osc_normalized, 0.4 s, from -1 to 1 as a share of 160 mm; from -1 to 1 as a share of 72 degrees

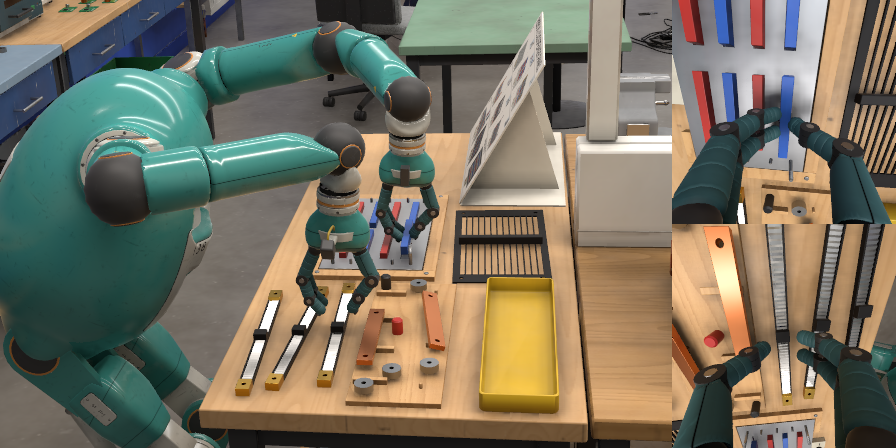R 417 -394 53, -7 1 -100, -100 6 7, 28, tips 0 -24 145, 12 22 147, -12 22 147. L 510 -104 40, -5 8 -100, 100 -6 -5, 6, tips 0 13 144, 12 -10 146, -12 -11 146. Base. Camera 576 -1830 779, -10 92 -39, 100 8 -6

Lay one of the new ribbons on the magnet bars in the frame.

[-0.003, 0.003, -0.172, 0.000, 0.000, 0.003, 0.54, 0.000, 0.000, 0.000, 0.000, 0.000, 0.000, 0.000, 0.000, 0.000, -0.004, -0.016, -0.057, -0.007, 0.001, 0.000, 1.00, 0.000, 0.000, 0.000, 0.000, 0.000, 0.000, 0.000, 0.000, 0.000, 0.000, 0.000, 0.000]
